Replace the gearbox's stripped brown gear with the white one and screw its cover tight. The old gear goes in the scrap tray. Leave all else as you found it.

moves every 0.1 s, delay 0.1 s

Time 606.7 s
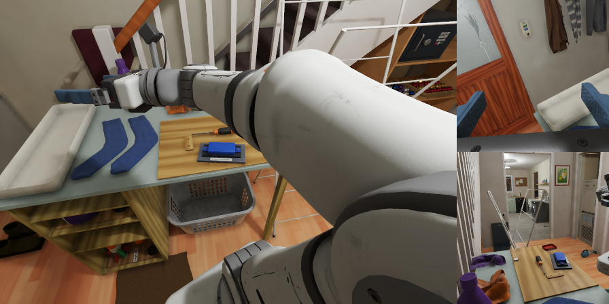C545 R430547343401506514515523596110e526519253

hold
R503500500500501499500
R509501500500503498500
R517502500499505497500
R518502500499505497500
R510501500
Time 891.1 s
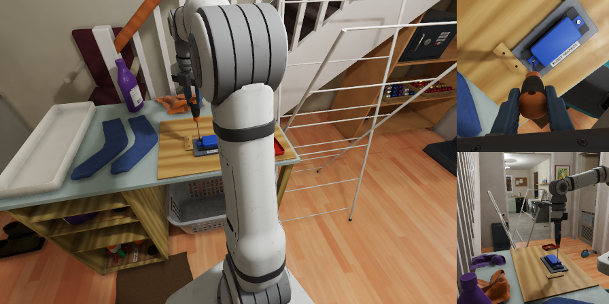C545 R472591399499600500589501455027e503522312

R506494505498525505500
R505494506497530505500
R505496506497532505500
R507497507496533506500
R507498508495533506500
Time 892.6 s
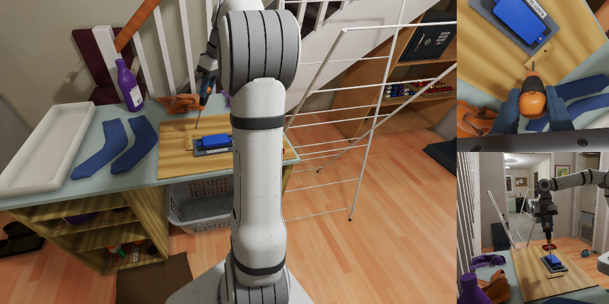C545 R480588411465594496447476419027e511526322

R504505508487530505500
R505505509486530505500
R504507510485530505500
R504507509485529505500
R503507508484529504500
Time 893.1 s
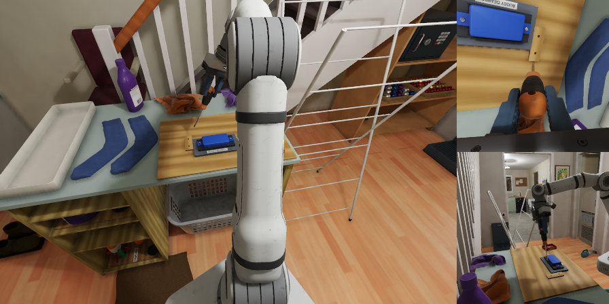C545 R482592415454588494417454467027e513528327

R503508508483529504500
R505511509482528505500
R505511509482527505500
R503511508481527504500
R503511507480527504500
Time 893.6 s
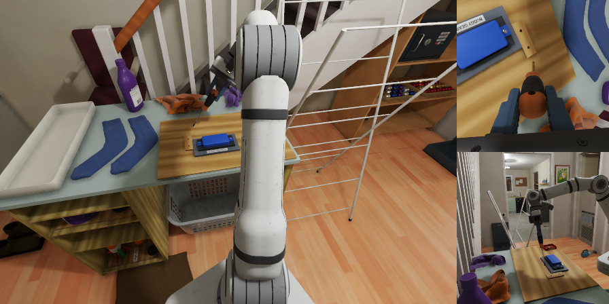C545 R484597420443582493420447527027e516532334

R503512506480526504500
R505513506479526505500
R504513507478525504500
R504514507478524504500
R503516506477524504500
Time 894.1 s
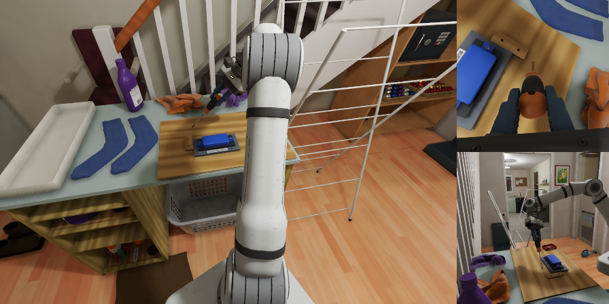C545 R486603424433574491449463577027e520537340

R504516505477523504500
R504516503479521504500
R503515503482517503500
R503513501487512502500
R503511502491508502500
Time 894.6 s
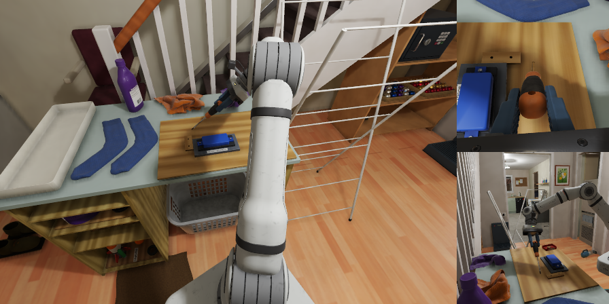C545 R488612426425566491483494598027e523541345

R501507500496504501500
R501505500
R503506500
R507512500
R512520501
